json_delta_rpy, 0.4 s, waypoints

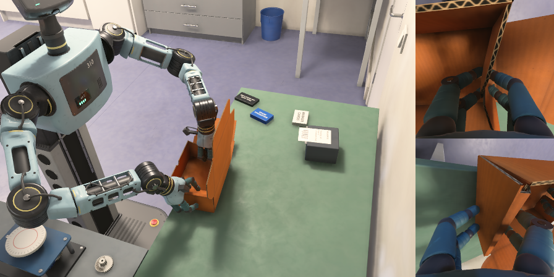R 509 -117 843, 31 43 -85, -22 90 38, 48, tips 19 -15 131, 19 49 131, -19 38 131, -19 -18 131. L 487 103 823, 2 -1 -100, -1 100 -1, 0, tips 18 4 130, 19 -9 130, -19 -1 128, -19 12 130. Base. Camera 896 -790 1770, -31 69 -65, 93 36 -7

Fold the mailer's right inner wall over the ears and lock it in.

{"right": {"position": {"x": 0.7, "y": -0.4, "z": 4.1}, "rotation": {"roll": 0.9, "pitch": 0.3, "yaw": 0.6}, "grip": 0.42, "thumb": {"thumb_x": 0.0, "thumb_y": -1.0, "thumb_z": 0.0}, "index": {"index_x": 0.0, "index_y": -1.7, "index_z": 0.1}, "middle": {"middle_x": 0.0, "middle_y": -0.5, "middle_z": 0.9}, "ring": {"ring_x": 0.0, "ring_y": 6.2, "ring_z": 0.0}}, "left": {"position": {"x": -0.5, "y": 0.5, "z": -2.3}, "rotation": {"roll": -0.1, "pitch": 0.5, "yaw": -0.2}, "thumb": {"thumb_x": 0.4, "thumb_y": -23.4, "thumb_z": -15.6}, "index": {"index_x": 0.0, "index_y": 36.6, "index_z": -26.9}, "middle": {"middle_x": 0.0, "middle_y": 27.6, "middle_z": -21.9}, "ring": {"ring_x": 0.0, "ring_y": -33.4, "ring_z": -22.4}}, "base": {"forward": -0.1, "left": 0.1, "turn_left": 0.0}}
